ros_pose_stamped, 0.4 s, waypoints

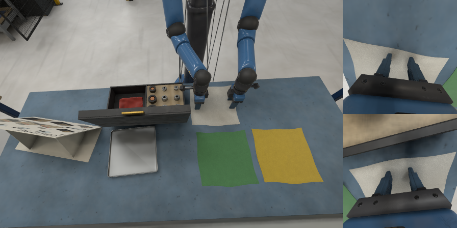R 482 -102 14, 0 0 -100, -100 8 0, 45. L 499 94 15, 0 -1 -100, 100 -8 0, 44. Base. Camera 933 -262 788, -46 1 -89, 9 100 -4
right_pose: {position: {x: 0.4823, y: -0.1022, z: 0.0144}, orientation: {x: 0.677, y: -0.736, z: 0.000, w: 0.001}}
right_gripper: {position: 0.0450}
left_pose: {position: {x: 0.4986, y: 0.0937, z: 0.0145}, orientation: {x: 0.736, y: 0.677, z: -0.002, w: 0.002}}
left_gripper: {position: 0.0445}
base: {forward: 0.0000, left: 0.0000, turn_left: 0.000}

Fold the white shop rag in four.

right_pose: {position: {x: 0.4825, y: -0.1022, z: 0.0111}, orientation: {x: 0.677, y: -0.736, z: 0.001, w: 0.000}}
right_gripper: {position: 0.0350}
left_pose: {position: {x: 0.4987, y: 0.0935, z: 0.0112}, orientation: {x: 0.736, y: 0.677, z: -0.001, w: 0.003}}
left_gripper: {position: 0.0355}
base: {forward: 0.0000, left: 0.0001, turn_left: 0.000}
